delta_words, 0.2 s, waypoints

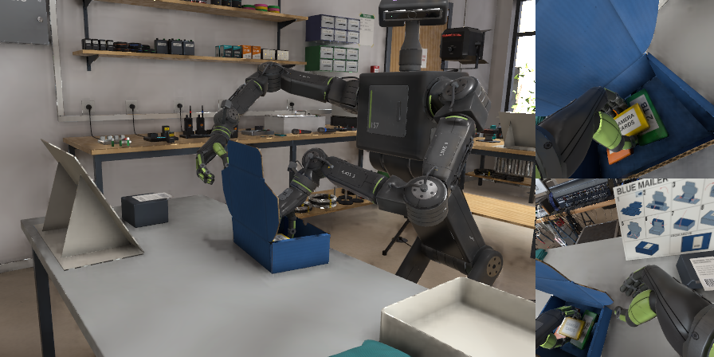R -138 243 1271, 42 68 -59, -90 22 -38, 30, tips 15 24 124, 21 70 125, 4 69 125, -13 70 121, -27 72 109. L 30 385 1127, 0 100 1, 91 0 42, 50, tips 14 -10 125, 21 -76 126, 4 -76 125, -13 -76 121, -27 -89 109. Base. Camera 1202, 0 20 98, 100 -1 0

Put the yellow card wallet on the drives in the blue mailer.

R right 0 tipaway 0 open 1t500500500i500500500m500500499r500499500l500500500 L right 0 open 4t500503500i500497500m500497500r500497500l500497499 B500500500
